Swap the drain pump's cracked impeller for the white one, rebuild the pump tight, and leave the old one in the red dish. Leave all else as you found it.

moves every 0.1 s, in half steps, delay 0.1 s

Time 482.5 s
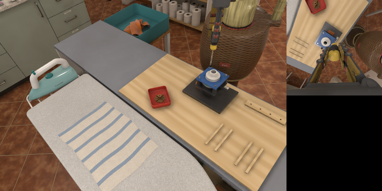C548 R556613417500600500517500599031e606505500

R499502506500596500500
R500502508500624500500
R500502508500628500500
R499502506500628500500
R499502506502628500500
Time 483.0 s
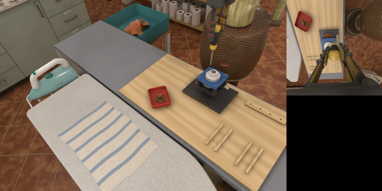C548 R556613417500600500571500570030e606505501

R501502506502628500500
R501502506500628500500
R503502505500628500500
R503502505500628500500
R503502503502628500500
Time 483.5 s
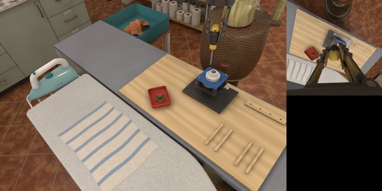C548 R556613418500600500591500459030e606505502

R503502503502628500500
R503502503502628500500
R503502503500628500500
R503502503500628500500
R502502501502628500500
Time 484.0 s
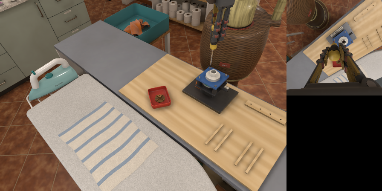C548 R557613418500600500517500401030e607505502

R500502500502628500500
R500502500502628500500
R500502502500628500500
R499502502500628500500
R499502502500628500500
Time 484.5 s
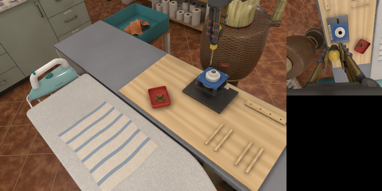C548 R557613417500600500415500448030e606505501

R498500500501620498500
R499496502502580500500
R499492502500528500500
R501490506500460500500
R503492505498408500500
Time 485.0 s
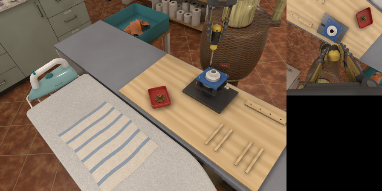C548 R557613416500600500402500522030e606505501

R503496505498380500500
R501498506500374498500
R499496506500374500500
R499496506500376500500
R499496506498374500500
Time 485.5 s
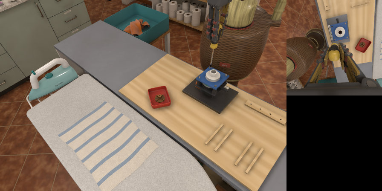C548 R557612417500600500425500434030e607505502

R499498506498374500500
R498498507498374500500
R498498507500374500500
R497496505500374500500
R497496503500374500500
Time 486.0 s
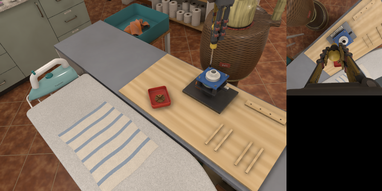C548 R557612418500600499513499401030e607505502

R495496503498374500500
R495496503498374500500
R496496501498374500500
R498496500500374500500
R498498500500374500500
